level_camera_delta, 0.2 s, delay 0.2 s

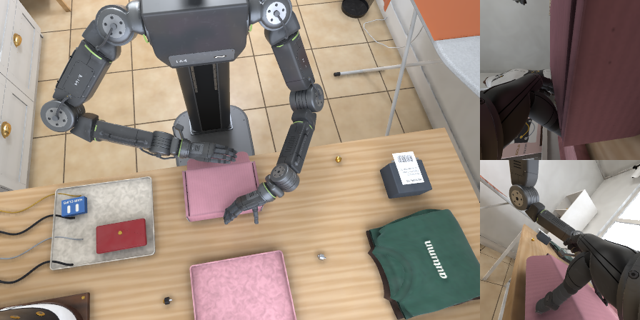R -38 940 383, 64 76 -6, 75 -64 -14, 81, tips 15 -22 97, 18 100 98, 3 101 99, -11 101 95, -23 97 79. L 28 973 175, -19 70 -69, 98 19 -7, 81, tips 12 11 103, 17 -89 104, 3 -90 105, -10 -90 102, -24 -88 86. Base. Camera 1035, 2 93 37, 100 -2 0

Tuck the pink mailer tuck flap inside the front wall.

R501475506500500499500t499500500i500500500m500500500r500500500l500501499 L500501500500500500500t500501500i502499500m500500500r500500500l500501500 B500500500
